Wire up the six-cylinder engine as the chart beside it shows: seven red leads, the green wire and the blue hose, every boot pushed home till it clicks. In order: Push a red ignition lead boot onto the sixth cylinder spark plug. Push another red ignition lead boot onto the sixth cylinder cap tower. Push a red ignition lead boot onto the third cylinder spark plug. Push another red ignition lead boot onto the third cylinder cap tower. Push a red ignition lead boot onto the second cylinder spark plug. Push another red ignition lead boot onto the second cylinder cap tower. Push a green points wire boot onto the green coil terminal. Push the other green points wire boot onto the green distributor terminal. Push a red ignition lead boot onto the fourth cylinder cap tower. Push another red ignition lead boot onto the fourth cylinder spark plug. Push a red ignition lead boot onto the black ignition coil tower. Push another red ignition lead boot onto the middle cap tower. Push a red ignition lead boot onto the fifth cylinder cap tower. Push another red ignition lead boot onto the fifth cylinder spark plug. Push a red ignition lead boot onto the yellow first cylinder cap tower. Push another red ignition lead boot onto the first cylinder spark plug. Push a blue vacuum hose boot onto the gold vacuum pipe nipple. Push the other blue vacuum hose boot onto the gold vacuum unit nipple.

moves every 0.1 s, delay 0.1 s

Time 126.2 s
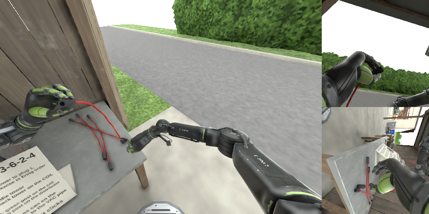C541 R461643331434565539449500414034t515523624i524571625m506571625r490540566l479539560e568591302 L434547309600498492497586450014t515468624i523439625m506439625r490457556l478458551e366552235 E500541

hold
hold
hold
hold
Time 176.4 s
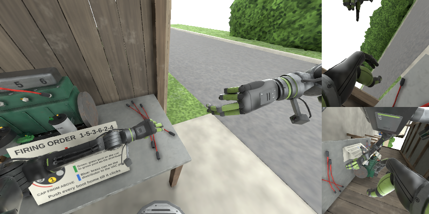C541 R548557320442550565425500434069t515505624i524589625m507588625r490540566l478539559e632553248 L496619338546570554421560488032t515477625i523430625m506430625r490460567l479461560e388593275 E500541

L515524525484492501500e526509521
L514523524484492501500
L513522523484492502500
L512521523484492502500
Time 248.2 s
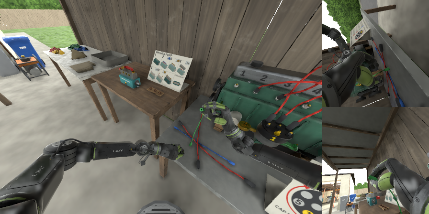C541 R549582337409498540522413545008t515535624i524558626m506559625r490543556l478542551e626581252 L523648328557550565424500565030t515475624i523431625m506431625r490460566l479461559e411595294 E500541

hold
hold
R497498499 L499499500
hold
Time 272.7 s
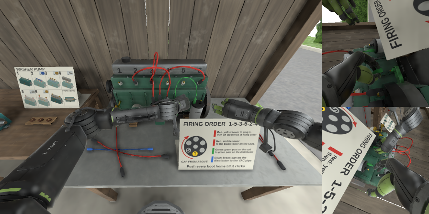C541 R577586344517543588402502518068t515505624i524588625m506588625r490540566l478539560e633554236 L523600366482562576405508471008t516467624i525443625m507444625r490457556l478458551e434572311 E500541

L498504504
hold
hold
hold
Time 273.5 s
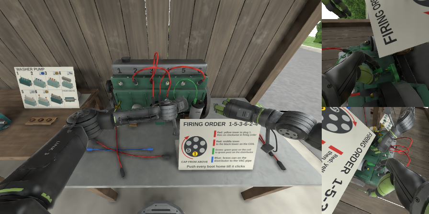C541 R578586344517543589402501518068t515505624i524588625m506588625r490540566l478539560e633553235 L522604369480563575405507469008t517466624i524442626m506444625r490457556l478458551e434573311 E500541

L499503498i498512495m500509496
L498503499
L498503499
L499503499
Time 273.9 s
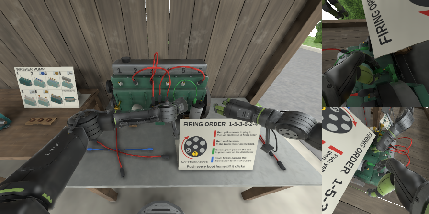C541 R578586344517543589402501518068t515505624i524588625m506588625r490540566l478539560e633553235 L522606369479562576405506469008t517466624i525442625m507444626r490457556l478458551e434574310 E500541

L499503499
L499502499
L499502499
L499503499
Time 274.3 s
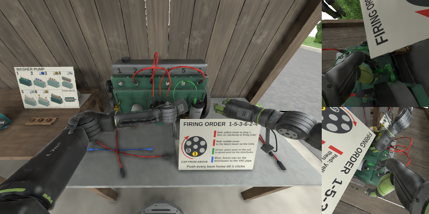C541 R578586344517543589402501518068t515505624i524588625m506588625r490540566l478539560e633553235 L522607369479562576405506469008t516466624i525442625m507444626r490457556l478458551e434575310 E500541

L499504498
L499499499m499510495
L499498499500500500500
hold
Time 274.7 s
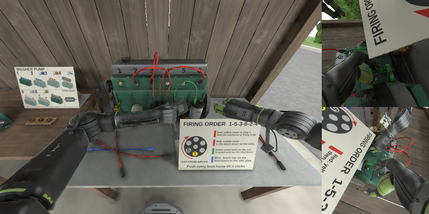C541 R578586344517543589402501518068t515505624i524588625m506588625r490540566l478539560e633553235 L522608369480562576405506469007t516465624i525442625m507444626r490457556l478458551e434575310 E500541

hold
hold
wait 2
L499501498
L499503497
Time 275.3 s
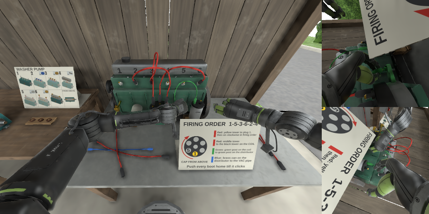C541 R578586344517543589402501518068t515505624i524588625m506588625r490540566l478539560e633553235 L522608369480562576405506469007t516465624i525442625m506444625r490457556l478458551e434575310 E500541

L499505496
L499506495
L498507495t505477491i496513495m499511495
L498507496
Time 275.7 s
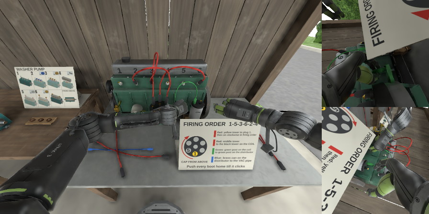C541 R578586344517543589402501518068t515505624i524588625m506588625r490540566l478539560e633553235 L522609368480561576405507469007t515465624i525442625m506444625r490457556l478458551e434577310 E500541

L498509496
L497510496
L497511497
L497512497t504478491m500511494
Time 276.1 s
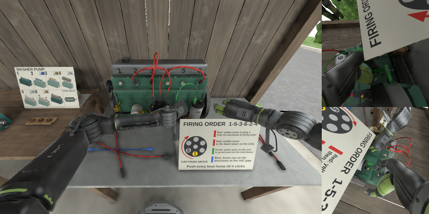C541 R578586344517543589402501518068t515505624i524588625m506588625r490540566l478539560e633553236 L522610368480561577405507469006t513464623i523442626m506444625r490457556l478458551e434578310 E500541

hold
hold
L497505497
L498501497
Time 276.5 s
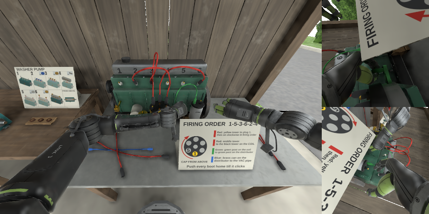C541 R578586344517543589402501518068t515505624i524588625m506588625r490540566l478539560e632553235 L522611368480561577405508469006t512463623i523441626m507444625r490457556l478458551e434578309 E500541

L498499498
L499497499
L499497499
hold
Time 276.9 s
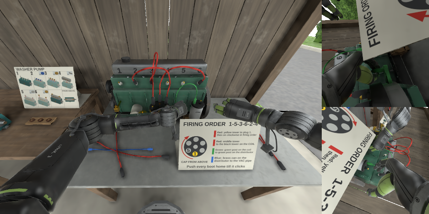C541 R578586344517543588402501518068t515505624i524588625m506588625r490540566l478539560e632553235 L522610367480562576405507469006t513463623i524441626m507444625r490457556l478458551e434577309 E500541

hold
L499498498t504483494i498510497m498508496l500500501
Lt503502500i500495500m500492500r500502503l501501503
L500498497t502523502i502478501m500480501r500501505l501502507
L501496495t502531501i502474500m500475500r500502506l501503506
L503490488t500528500i499477499m499476499l500501505
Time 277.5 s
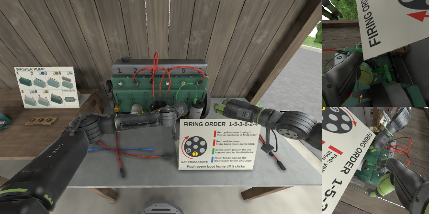C541 R578586344517543589402501518068t515505624i524588625m506588625r490540566l478539560e633553235 L522610367480562576405506469019t515468624i524434626m507435626r490459559l478459554e434577309 E500541

L505482479t500514499m499486499r500500502l500501503
L506474470t499510499r500500502
R498498498 L508469463t500503500i500499500m500498500r500500502e508486505
R497497494 L507469460500501499500t500500501r500500502e507484505
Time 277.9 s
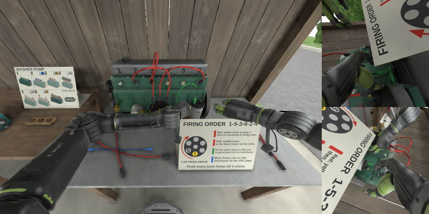C541 R578586344517543589402501518068t515505624i524588625m506588625r490540566l478539560e632553235 L524603359480562576405507469069t515495624i523411625m506412625r490459563l478461559e435576310 E500541

R496497490 L504473463501503498500t500498500r500500502e504491502
R494497488 L497481472502507495500e487498499
R492499489 L490489481503511491500t500499500e471506494
R490501490502498501500 L484491486504513489500e459509490
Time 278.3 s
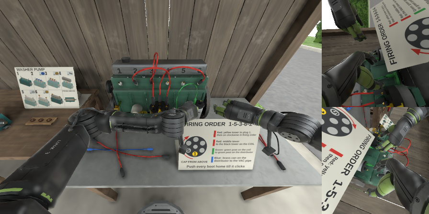C541 R576585341517543589402501519068t515505624i524588625m506588625r490540566l478539560e632550233 L526592344487561578404511475068t515495624i524411625m506412625r490459566l478461559e434572311 E500541

R490501490504496502500 L481490487504513488500
R490502490505495502500 L479490487505513489500
R490502490507493502500 L477489487506514490500
R490502490507492503500 L473488487506515490500
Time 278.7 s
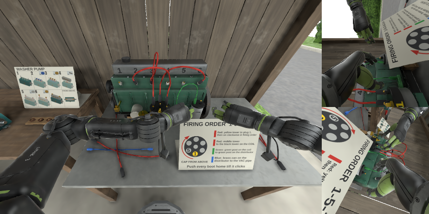C541 R573586337512539591401498514068t515505624i524588625m506588625r490540566l478539560e633549231 L520588339512556582404528495068t515495625i524411626m506412625r490459566l478461559e416575305 E500541

R488501490507491502500 L470487487506515491500
R486500490507490502500 L466486487507515492500
R485498490507489501500 L462484487508515493500
R485494490507488500500 L457483487509515494500
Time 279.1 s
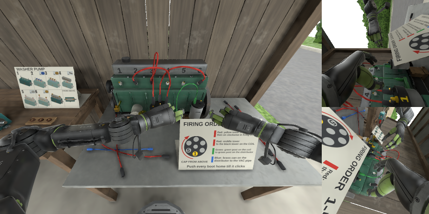C541 R567586333498529596400494500068t515505624i524588625m506588625r490540566l478539560e633552228 L509582333537545581410540519068t515495625i524411626m506412625r490459566l478461559e394575292 E500541

R484490490506487500500 L454482487509514496500
R484485489504486499500 L453480488508513499500
R484482488502486497500 L453479489508513502500
R486479489500486496500 L453478491507511505500
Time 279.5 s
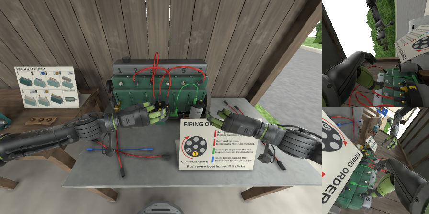C541 R560581329479521596402495480068t515505624i524588625m506588625r490540566l478539560e633550229 L490574327556532576419541543068t515495625i524411626m506412625r490459566l478461559e375564272 E500541

R486475489498486496500 L453478492506510507500e485474459
R487471489496485495500 L454479493505509510500
R487469489494485494500 L455480494504508513500
R489469490492485493500 L459481495503507516500
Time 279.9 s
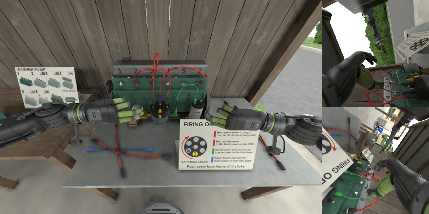C541 R554572325461525588409501459068t515505624i524588625m506588625r490540566l478539560e633548230 L471566323565530570424528559068t515495625i524411626m506412625r490459566l478461559e367553255 E500541

R492470491490486493500 L465482496502506517500
R495475494490488494500 L474485498501504517500
R496482496490490495500 L483489500500503515500
R497488498491492496500 L490492501499501511500
